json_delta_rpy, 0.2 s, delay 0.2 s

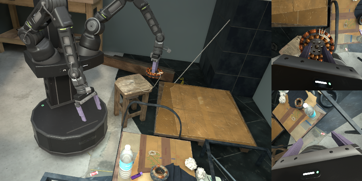R 456 -46 442, 27 18 -95, 28 -95 -10, 110. L 329 551 509, -1 0 -100, 49 -87 0, 42. Camera 1296 -472 1212, -63 56 -54, 62 78 9

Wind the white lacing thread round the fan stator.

{"right": {"position": {"x": -5.1, "y": -12.4, "z": -22.8}, "rotation": {"roll": 1.6, "pitch": -3.9, "yaw": 3.2}}, "left": {"position": {"x": 32.7, "y": -26.8, "z": 22.9}, "rotation": {"roll": 0.1, "pitch": -0.2, "yaw": -0.4}, "grip": 0.51}}
